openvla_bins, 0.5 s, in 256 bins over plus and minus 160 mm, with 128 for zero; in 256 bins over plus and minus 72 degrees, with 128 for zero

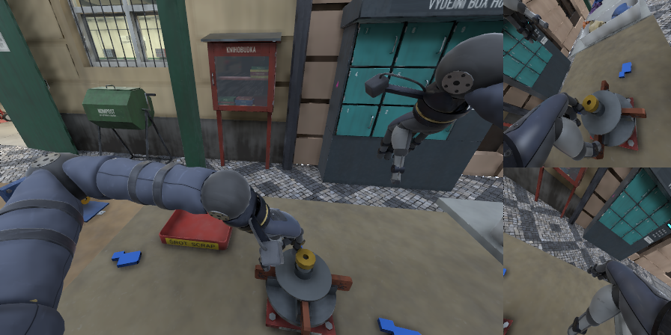R 304 -6 432, 0 88 48, 34 -45 82, 96, tips 15 -12 123, 21 106 124, 4 106 125, -13 107 122, -28 104 102. L 63 193 414, 0 87 49, -89 22 -39, 37, tips 15 -11 124, 12 -84 125, 6 -43 75, -10 -40 66, -22 -39 59. Base. Camera 1343, 0 -87 -49

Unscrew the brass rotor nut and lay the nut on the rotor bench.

129 128 128 128 128 128 255 128 128 128 128 128 128 128 128 128 128 128 128 128 128 128 149 134 116 128 128 128 91 128 128 128 129 127 128 128 128 128 128 128 128 128 128 128 128 128 128
